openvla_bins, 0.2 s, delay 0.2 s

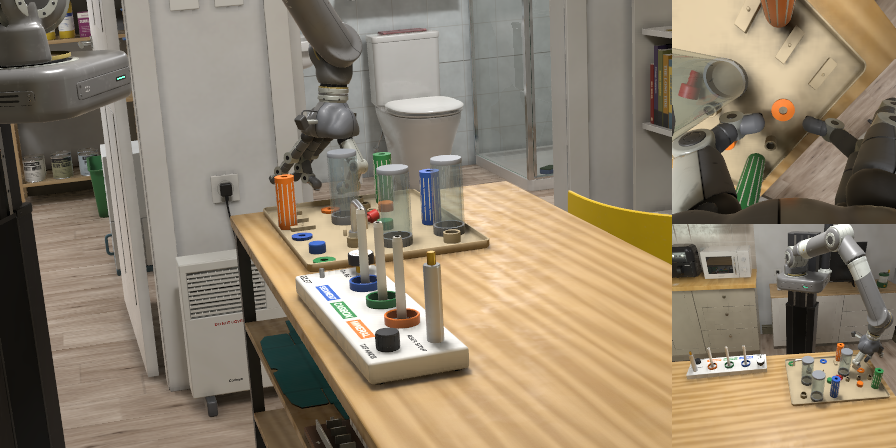R -14 -67 2215, -5 98 17, -73 -15 66, 47, tips 0 -36 158, 30 123 159, 0 34 160, -30 125 157. Base. Camera 534, -7 -97 -25

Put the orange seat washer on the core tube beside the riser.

129 138 130 128 128 128 80 128 128 128 128 128 128 128 128 128 128 128 128 128 128 128
